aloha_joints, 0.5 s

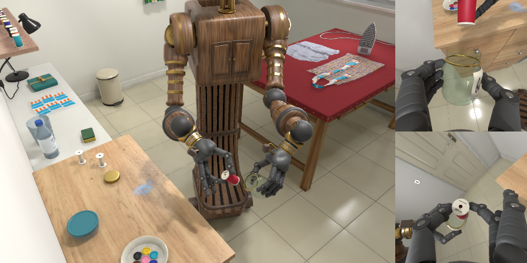R joints 28 9 95 -137 64 -71, 743 -168 183, 76 52 -40, 11 -70 -71, 26, tips 0 -23 144, 23 85 142, 0 20 146, -23 78 145. L joints 45 -13 62 -149 83 -163, 736 -49 108, 27 -68 -68, -96 -19 -20, 67, tips 0 43 145, 23 -39 147, 0 -41 147, -23 -41 147. Torso joints 855. Camera 1424 -359 895, -79 12 -60, 17 99 -3
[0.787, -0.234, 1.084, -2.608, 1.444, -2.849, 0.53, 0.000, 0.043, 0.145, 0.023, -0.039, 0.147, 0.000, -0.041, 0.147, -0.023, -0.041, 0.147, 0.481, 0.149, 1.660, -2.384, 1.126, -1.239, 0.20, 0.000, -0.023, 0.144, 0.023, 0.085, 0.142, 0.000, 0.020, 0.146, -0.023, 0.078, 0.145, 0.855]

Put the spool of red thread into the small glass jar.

[0.783, -0.234, 1.092, -2.610, 1.447, -2.846, 0.41, 0.000, 0.010, 0.137, 0.023, -0.017, 0.143, 0.000, -0.020, 0.144, -0.023, -0.021, 0.144, 0.443, 0.101, 1.678, -2.389, 1.095, -1.209, 0.08, 0.000, -0.010, 0.141, 0.023, 0.085, 0.143, 0.000, 0.002, 0.139, -0.023, 0.079, 0.145, 0.855]
